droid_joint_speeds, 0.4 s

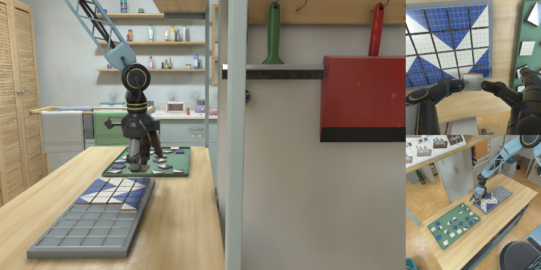R joints 3 53 19 97 -18 31 -65, 748 156 79, 1 11 -99, 3 99 11, 32, tips 0 -30 158, 30 106 170, 0 25 160, -30 111 168. Torso joints 665. Camera 1041 -839 364, -10 98 -18, 99 10 0

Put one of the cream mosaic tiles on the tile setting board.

[0.43, -0.01, 0.08, 0.13, -0.06, -0.03, -0.53, 0.89, 0.000, 0.000, 0.000, 0.000, 0.000, 0.000, 0.000, 0.000, 0.000, 0.000, 0.000, 0.000, 0.000]
